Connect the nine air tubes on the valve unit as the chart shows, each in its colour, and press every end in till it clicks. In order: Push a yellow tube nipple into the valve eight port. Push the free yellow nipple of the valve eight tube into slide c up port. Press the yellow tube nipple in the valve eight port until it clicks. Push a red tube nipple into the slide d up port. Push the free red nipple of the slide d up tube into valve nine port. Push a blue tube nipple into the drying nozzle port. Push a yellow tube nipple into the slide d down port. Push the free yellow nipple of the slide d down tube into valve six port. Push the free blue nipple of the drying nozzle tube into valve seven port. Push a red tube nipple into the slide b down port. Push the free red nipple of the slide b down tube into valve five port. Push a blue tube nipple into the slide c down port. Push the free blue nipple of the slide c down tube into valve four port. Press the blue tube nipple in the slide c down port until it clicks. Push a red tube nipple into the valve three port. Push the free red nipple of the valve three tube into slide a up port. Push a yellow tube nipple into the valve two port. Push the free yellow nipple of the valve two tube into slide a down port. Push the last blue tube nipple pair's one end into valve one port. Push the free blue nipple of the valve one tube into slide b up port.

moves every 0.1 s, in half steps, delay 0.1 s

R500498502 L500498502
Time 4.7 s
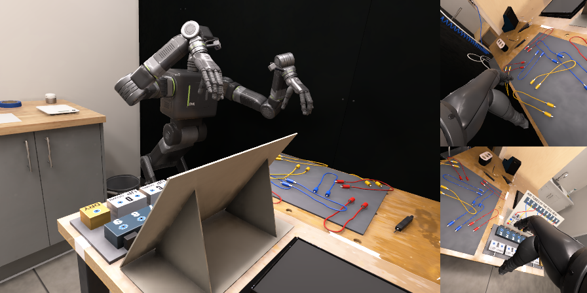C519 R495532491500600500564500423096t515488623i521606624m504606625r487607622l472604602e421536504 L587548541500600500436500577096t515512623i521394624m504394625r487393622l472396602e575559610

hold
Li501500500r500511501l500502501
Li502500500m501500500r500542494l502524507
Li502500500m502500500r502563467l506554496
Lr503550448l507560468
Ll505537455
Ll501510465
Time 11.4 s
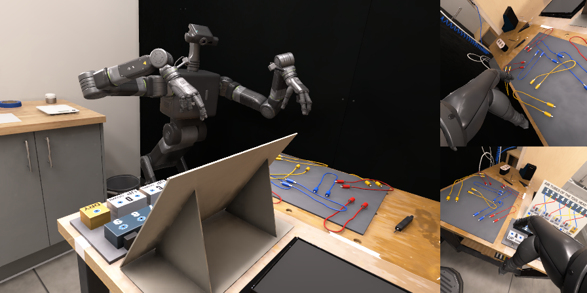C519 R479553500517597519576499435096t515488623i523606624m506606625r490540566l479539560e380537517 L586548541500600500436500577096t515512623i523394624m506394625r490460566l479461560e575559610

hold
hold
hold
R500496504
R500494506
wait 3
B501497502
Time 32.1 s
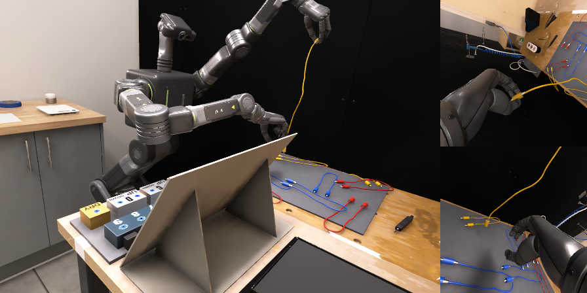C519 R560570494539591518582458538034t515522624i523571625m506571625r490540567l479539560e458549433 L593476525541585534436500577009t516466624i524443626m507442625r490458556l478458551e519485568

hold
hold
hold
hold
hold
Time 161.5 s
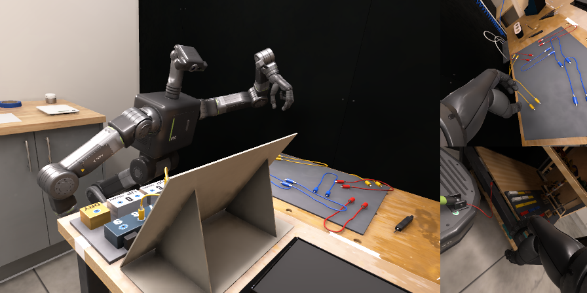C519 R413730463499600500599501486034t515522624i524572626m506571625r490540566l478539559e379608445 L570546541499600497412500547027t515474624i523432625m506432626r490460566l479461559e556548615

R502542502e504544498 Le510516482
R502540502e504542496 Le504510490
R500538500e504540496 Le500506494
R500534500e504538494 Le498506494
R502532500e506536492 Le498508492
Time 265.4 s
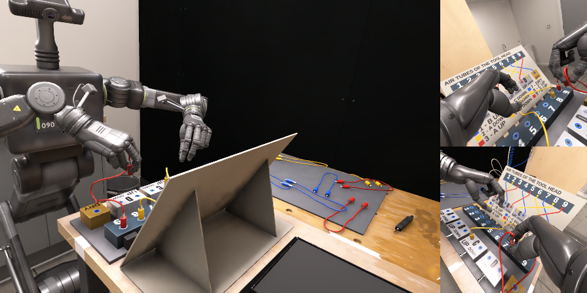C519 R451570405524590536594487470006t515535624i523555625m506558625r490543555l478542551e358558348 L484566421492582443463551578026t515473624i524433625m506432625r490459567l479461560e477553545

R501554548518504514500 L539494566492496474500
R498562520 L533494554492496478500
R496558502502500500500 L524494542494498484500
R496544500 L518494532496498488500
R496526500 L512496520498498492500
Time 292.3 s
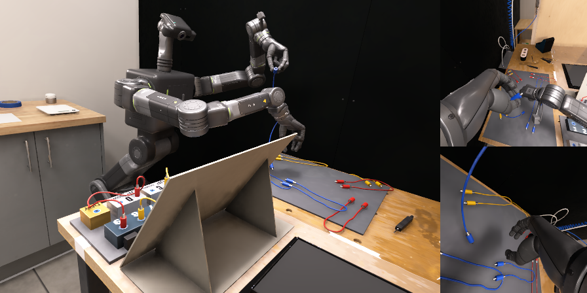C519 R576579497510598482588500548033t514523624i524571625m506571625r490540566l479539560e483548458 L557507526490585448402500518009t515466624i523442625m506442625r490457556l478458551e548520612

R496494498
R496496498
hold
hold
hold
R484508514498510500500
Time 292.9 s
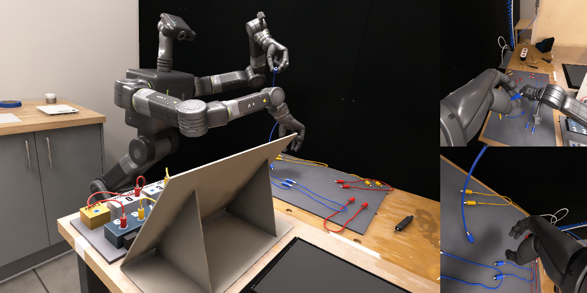C519 R576579497510598482588500548033t514523624i524571625m506571625r490540566l479539560e483548457 L557507525490585448402500518009t515466624i523442625m506442625r490457556l478458551e548520612

R468518530496520498500
R456528543494528498500 Lt500489497
R453532545494530496500
R458540542496526498500e504514510 L496496500
R468544536496520498500
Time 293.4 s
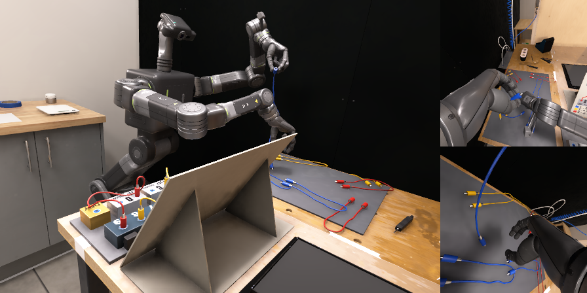C519 R569584504508597477595500532033t514523624i524571625m506571625r490540566l479539560e483551457 L557507526490585448402500518009t515466624i523442625m506442625r490457556l478458551e548520612

R482542524498512500500
R488540516
R494524504
hold
hold
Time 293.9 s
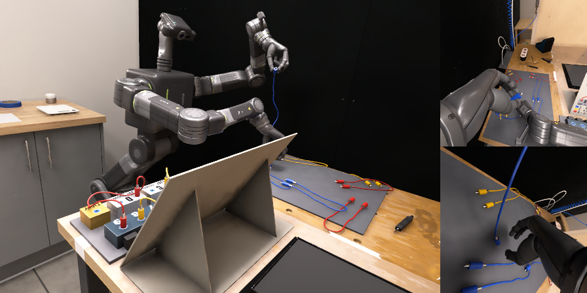C519 R564595510506597475597500523033t514523624i524571625m506571625r490540566l479539560e483555459 L557507526490585448402500518009t515466624i523442625m506442625r490457556l478458551e548520612

R498496500
hold
hold
hold
hold
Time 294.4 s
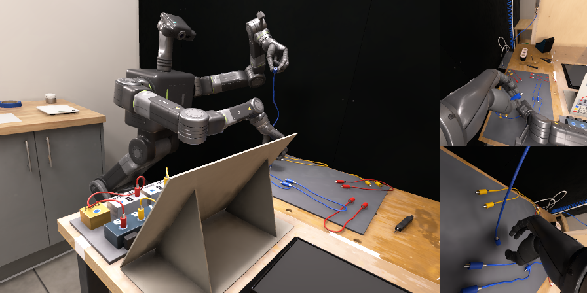C519 R564594510506597475597500523033t514523624i524571625m506571625r490540566l479539560e483555459 L557507526490585448402500518009t515466624i523442625m506442625r490457556l478458551e548519612

hold
hold
R492510518504504500500
R486524534510506502500t501505500i500498500m500497500l500500499
R488534530510504502500t501501500m500498500l500501500
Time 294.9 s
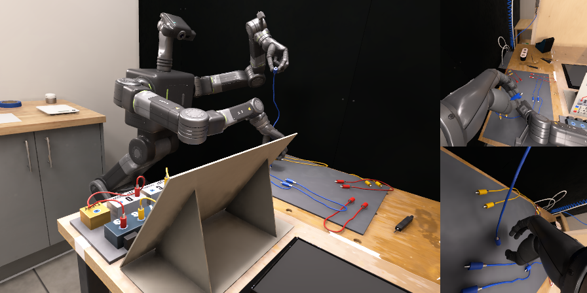C519 R564595511506597475598500522033t514523624i524571625m506571625r490540566l479539560e484556460 L557507526490585448402500518009t515466624i523442625m506442625r490457556l478458551e548519612

R494532514t501504500m500498500l500500499
R496522502502502500500t500499500l500500501
hold
hold
Rt500502500i500498500m500497500
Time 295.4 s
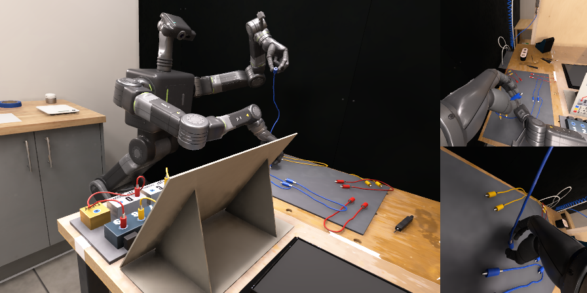C519 R563602515504598480598500519029t515525624i524569625m506569625r490540566l479539560e483560462 L557507526490585448402500518009t515466624i523442625m506442625r490457556l478458551e548519612

Rt500504500i500496500m500495500
Ri500496500m500495500
Rt500504500i500496500m500495500
Rt500503500i500496500m500495500
Rt500503500i500495500m500495500
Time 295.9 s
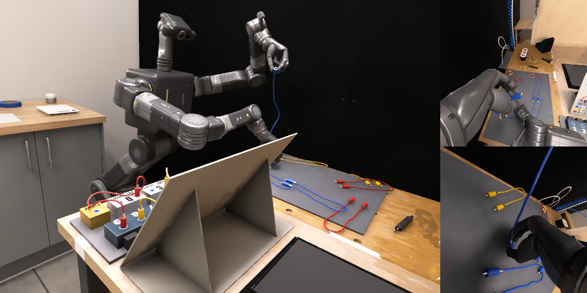C519 R563602515504598480598500519019t515530624i524564625m506562625r490540566l479539560e483560462 L557507526490585448402500518009t515466624i523442625m506442625r490457556l478458551e548519612

Rt500503500i500495500m500495500
Rt500504500i500495500m500496500
Ri500496500
Rt499500500i500499500
Rt500506498i499498499m500497498r500500499l500500499
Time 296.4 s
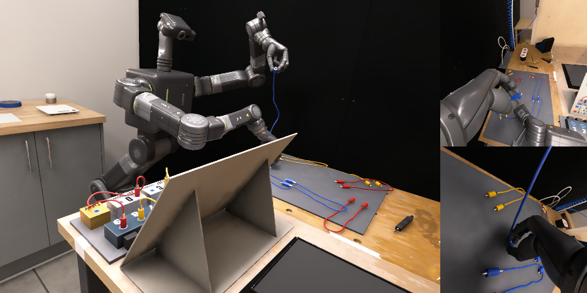C519 R563602515504598480598500519010t515533625i524558626m506557626r490540566l479539560e483560462 L557507526490585448402500518009t515466624i523442625m506442625r490457556l478458551e548519612

Rt501511496i499496498m500494497r500500497l500500497
Rt501514496i499494498m500493497l501500497
Rt501512496i499494498r500500497
Rt501512496i499493498r500500497l501501497
Rm499493497r500500497
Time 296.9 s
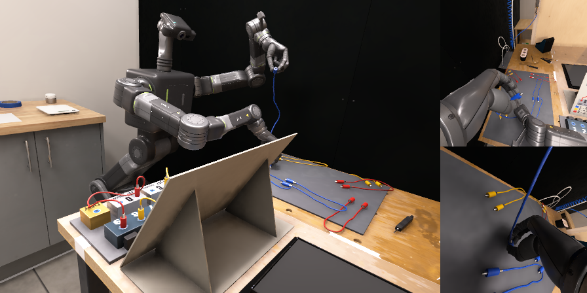C519 R563602515504598480598500519007t516535624i524558625m507556625r490540562l479539557e483560462 L557507526490585448402500518009t515466624i523442625m506442625r490457556l478458551e548519612

Rr500500497l500500498
Rr500500497l500500498
hold
Rr500501498l500501498
R498494500 L498504498500506498500
R498484500 L500516498500518494500
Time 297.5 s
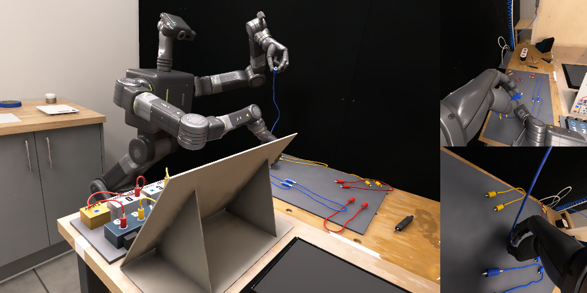C519 R563602515504598480598500519007t515534624i524557625m506556625r491540558l479541552e483560462 L557507526490585448402500518009t515466624i523442625m506442625r490457556l478458551e548519612

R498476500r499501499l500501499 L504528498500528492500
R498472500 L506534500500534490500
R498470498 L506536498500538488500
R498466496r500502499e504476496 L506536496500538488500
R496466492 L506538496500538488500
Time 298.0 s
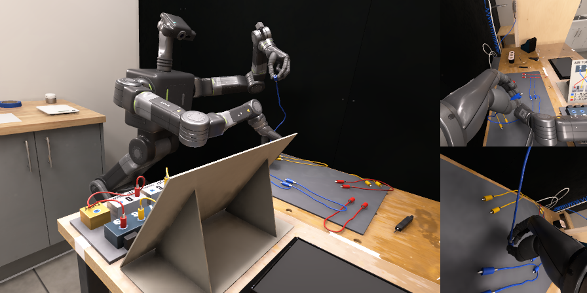C519 R563596515504598480598500519007t516535624i524557625m506556625r490541557l478542551e484558462 L559515525484586451410508544009t515466624i523442625m506442625r490457556l478458551e549528617

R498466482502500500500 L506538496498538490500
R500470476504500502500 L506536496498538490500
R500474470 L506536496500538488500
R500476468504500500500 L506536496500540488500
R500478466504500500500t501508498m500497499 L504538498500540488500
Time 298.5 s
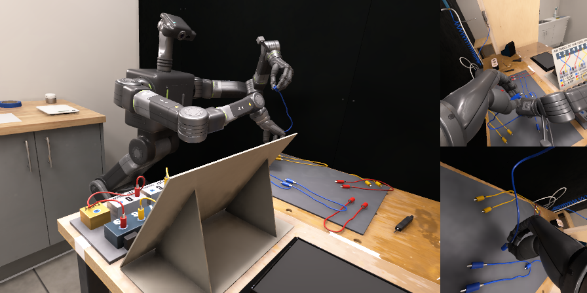C519 R563589510503598482598500520000t516541622i523554624m506550623r490543556l478542551e483554459 L561525525477588458431516571009t515466624i523442625m506442625r490457556l478458551e549539620

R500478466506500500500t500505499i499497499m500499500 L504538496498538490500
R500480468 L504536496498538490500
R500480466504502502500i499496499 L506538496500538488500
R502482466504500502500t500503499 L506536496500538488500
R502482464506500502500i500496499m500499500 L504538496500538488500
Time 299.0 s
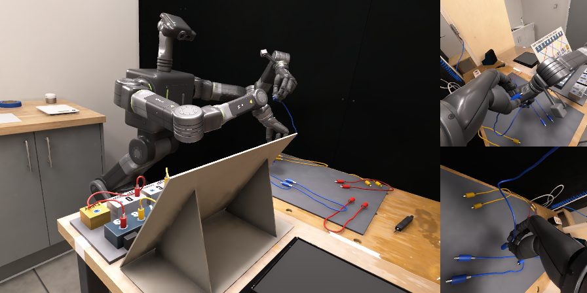C519 R564584502503599486598500519000t516541622i523555625m506550623r490543556l478542551e480552454 L563535524472590466461522590009t515466624i523442625m506442625r490457556l478458551e549547619

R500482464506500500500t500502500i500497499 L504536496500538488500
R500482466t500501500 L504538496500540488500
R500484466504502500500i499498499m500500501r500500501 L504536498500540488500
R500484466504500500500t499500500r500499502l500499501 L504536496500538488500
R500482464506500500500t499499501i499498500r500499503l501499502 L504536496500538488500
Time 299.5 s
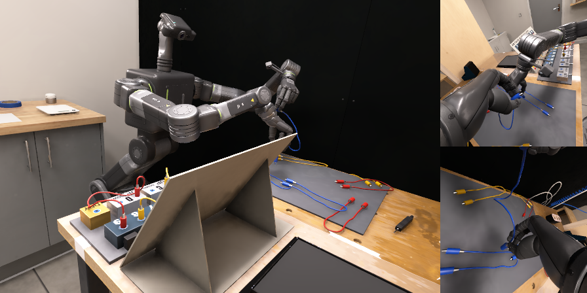C519 R564580494502599490598500519000t516541623i524555625m506550624r490543556l478542551e477551450 L565545524471593476496524597009t515466624i523442625m506442625r490457556l478458551e549553614

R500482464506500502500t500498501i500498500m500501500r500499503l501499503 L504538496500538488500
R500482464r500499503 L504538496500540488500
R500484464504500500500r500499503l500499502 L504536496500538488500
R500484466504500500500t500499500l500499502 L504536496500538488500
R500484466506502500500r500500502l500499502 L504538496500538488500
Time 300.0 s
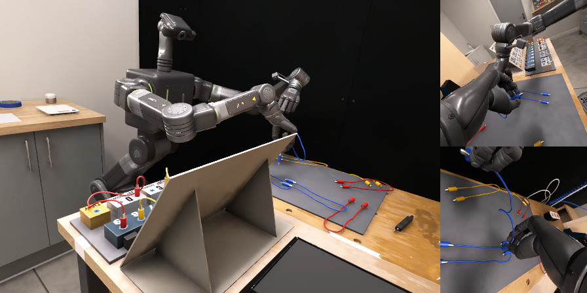C519 R565577485501600494598500519000t515539624i524554625m506551625r490541561l479540555e474550447 L566556523474595484531524592009t515466624i523442625m506442625r490457556l478458551e550555605

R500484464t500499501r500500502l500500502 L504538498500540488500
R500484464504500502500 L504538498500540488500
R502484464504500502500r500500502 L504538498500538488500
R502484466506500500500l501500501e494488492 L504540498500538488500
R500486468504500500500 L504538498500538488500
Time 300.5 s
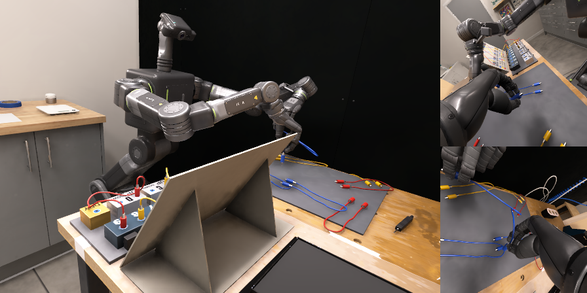C519 R566573476500600498598500518000t515538624i524554625m506551625r490541564l478540557e472549445 L568566523479598492563519575009t514466624i523442625m506442625r490457556l478458551e549555596

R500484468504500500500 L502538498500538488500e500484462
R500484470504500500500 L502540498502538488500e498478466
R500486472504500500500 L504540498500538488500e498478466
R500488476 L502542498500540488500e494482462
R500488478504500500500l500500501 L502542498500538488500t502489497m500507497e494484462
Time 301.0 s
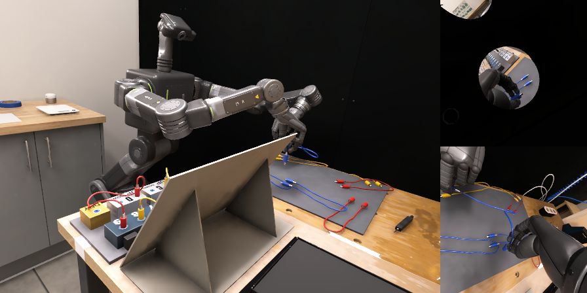C519 R566570468500600502598500518000t515538624i524554625m506551625r490541565l479539558e471547443 L570577523488599498586512550009t514466624i523442625m506442625r490457556l478458551e549551587

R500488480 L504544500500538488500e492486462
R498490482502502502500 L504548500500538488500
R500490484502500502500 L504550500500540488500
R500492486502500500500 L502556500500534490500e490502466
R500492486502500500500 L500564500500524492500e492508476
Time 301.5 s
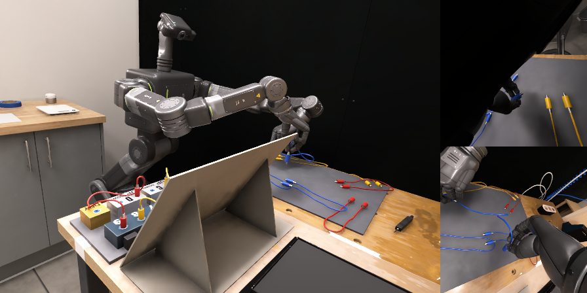C519 R567568463499600505598500518000t515538624i524554625m506551625r490541565l479539559e471545443 L572590522497600500598503517009t515466625i523442625m506443625r490457556l478458551e547549578

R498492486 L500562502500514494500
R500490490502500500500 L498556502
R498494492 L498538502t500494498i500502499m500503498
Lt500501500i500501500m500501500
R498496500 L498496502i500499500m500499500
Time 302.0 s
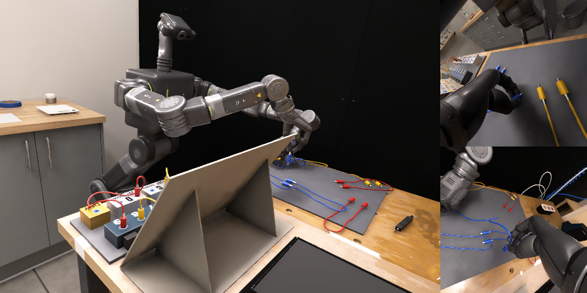C519 R567567460499600506598500518000t515538624i524554625m506551625r490541565l479539559e471544443 L573604522500600500600500509010t515467625i524442625m506443624r490457556l478458551e545553575

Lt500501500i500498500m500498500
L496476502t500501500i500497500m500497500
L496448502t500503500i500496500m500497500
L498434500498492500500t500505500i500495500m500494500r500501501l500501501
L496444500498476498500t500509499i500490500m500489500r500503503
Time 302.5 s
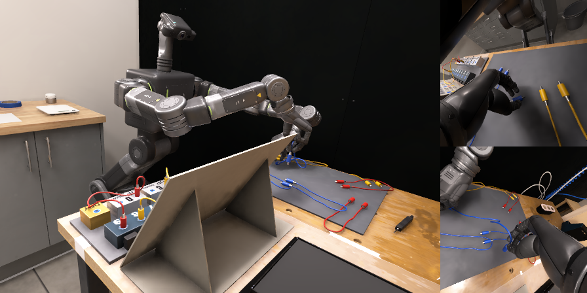C519 R567567460499600506598500518000t515538624i524554625m506551625r490541565l479539559e471544443 L573597522501600500600499509016t515470625i523438625m506439625r490457556l478458551e545552575

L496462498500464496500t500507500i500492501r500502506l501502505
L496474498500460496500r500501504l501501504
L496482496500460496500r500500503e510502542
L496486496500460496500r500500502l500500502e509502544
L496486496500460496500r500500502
